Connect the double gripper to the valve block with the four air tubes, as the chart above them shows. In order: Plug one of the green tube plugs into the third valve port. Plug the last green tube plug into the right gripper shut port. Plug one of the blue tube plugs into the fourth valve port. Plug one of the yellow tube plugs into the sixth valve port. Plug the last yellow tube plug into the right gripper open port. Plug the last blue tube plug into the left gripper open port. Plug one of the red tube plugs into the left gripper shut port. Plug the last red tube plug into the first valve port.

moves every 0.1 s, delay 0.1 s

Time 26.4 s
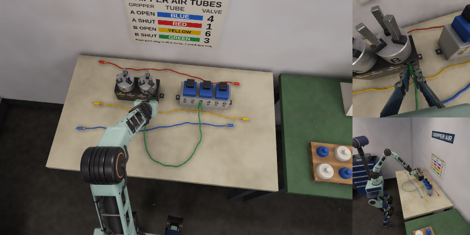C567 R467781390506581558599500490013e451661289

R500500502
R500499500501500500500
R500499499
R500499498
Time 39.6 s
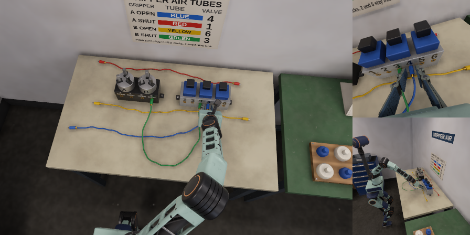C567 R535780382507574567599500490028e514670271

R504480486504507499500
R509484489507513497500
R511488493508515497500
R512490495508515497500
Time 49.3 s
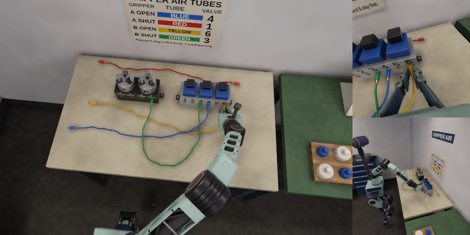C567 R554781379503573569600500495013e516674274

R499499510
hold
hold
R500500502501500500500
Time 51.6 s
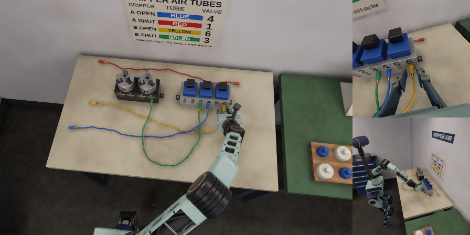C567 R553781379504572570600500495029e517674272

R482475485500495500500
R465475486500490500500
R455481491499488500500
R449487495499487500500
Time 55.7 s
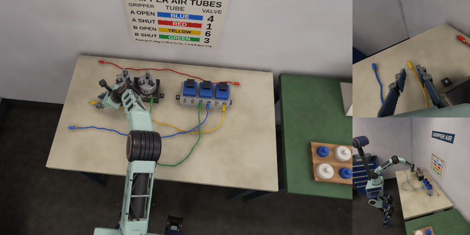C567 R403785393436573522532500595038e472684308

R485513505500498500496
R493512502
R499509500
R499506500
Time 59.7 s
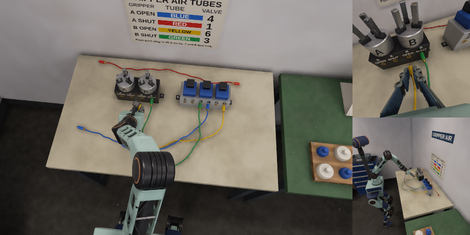C567 R454780380509574567599500487013e482662286

R501502502501501500500
hold
hold
hold
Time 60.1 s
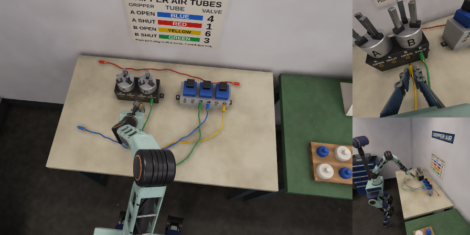C567 R454781381510573567599500486013e482663288

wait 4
R500500503499499500500
R501500509499498500500
R501500513500498500500
R501500513501498500500
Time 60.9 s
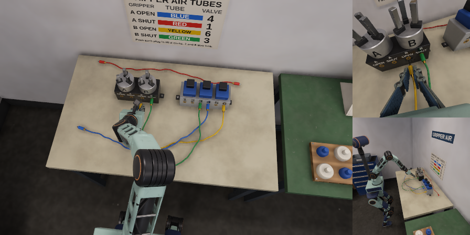C567 R454781383509574567599500487013e482664288

R501500512501498500500
R502500510
R501500509
R500499508
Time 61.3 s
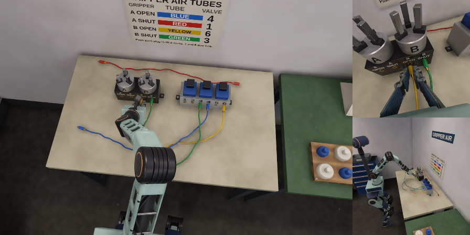C567 R455781388507573568599500489014e482666290

R500499510
R500499510
R500500510
R500500509
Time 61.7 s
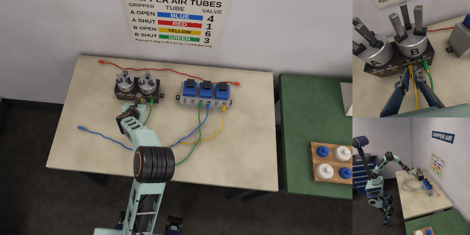C567 R455781390507574567599500489013e481666291

R500499509
hold
R500500510
hold
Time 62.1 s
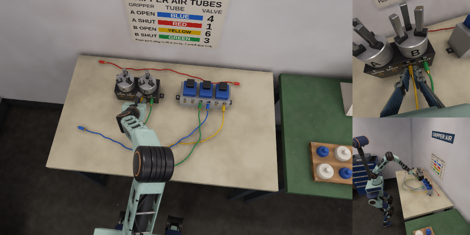C567 R455781390507574566599500489013e481666291

hold
R500501501501500500500
R499500501
R499500499501499500500
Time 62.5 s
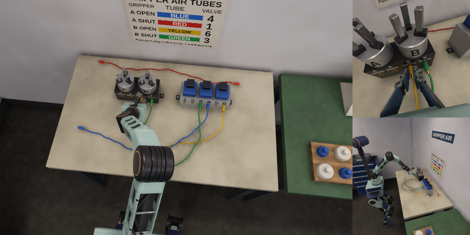C567 R455781390507574567599500489013e481666291

R499499498
R499499497
hold
hold
R500499499
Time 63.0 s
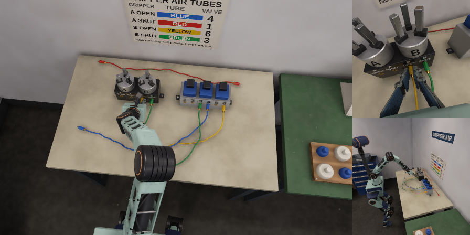C567 R455781390507574567599500490013e482666291

hold
hold
hold
R500500500
hold
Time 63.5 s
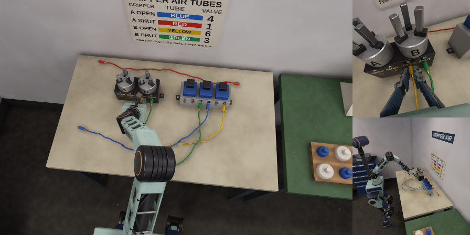C567 R455781390507574567600500490013e482666291

hold
hold
R500500500500500500515
R499500499
R499499498
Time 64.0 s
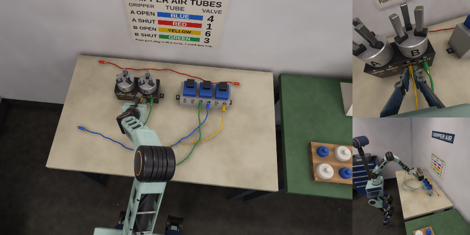C567 R455781390507574567599500490014e482666291

hold
hold
hold
R499492493
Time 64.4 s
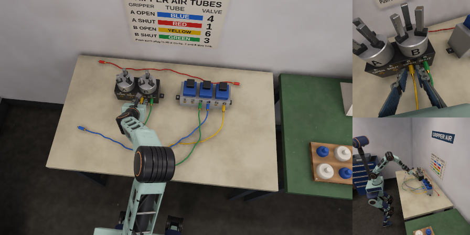C567 R455781390507574567600500490029e482666290

R497483486500499500500
R487477481500493500504
R476478481500486500503
R470482482499483500500
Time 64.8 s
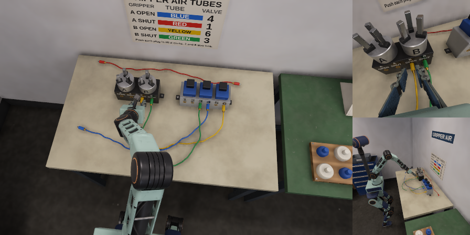C567 R454776386505574568600500492029e480660284

R469487483499482499500
R467492484499481500500
R468495484499481500500
R469498484499482500500
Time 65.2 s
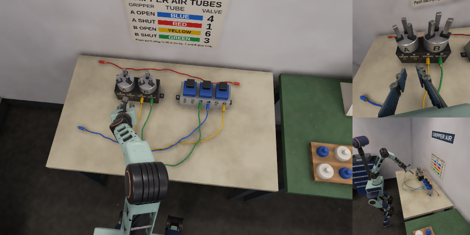C567 R439768377486574566598500521032e479654277

R467499485499482500503
R466500484499482500500
R465500484499481500500
R467501484499481500500
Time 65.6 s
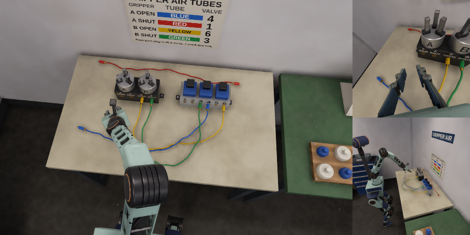C567 R424768370469575559588500547035e478653275

R468503485500482500500
R470507486500482500500
R472512487499482500504
R473518488499481500500
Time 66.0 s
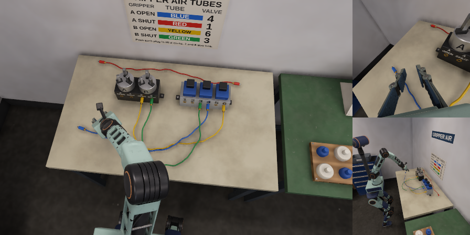C567 R412769364457575549575499567035e478655278

R475522489500482500500
R481523491500485500497
R484520492499487499500
R488516494500490499500
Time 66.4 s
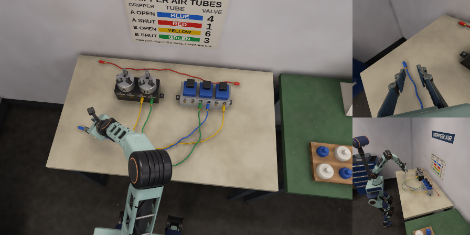C567 R401777359445576535554500584039e480663288

R490511495500492500500
R496507497
R498503499500498500500
hold
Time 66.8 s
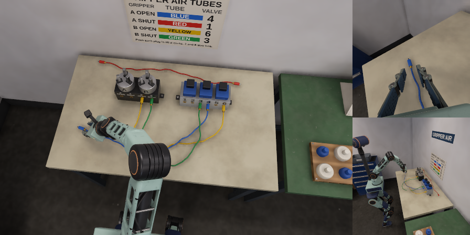C567 R396783356442577527541500591036e479667292

hold
hold
R492503503500498500503
R484506506500497500496
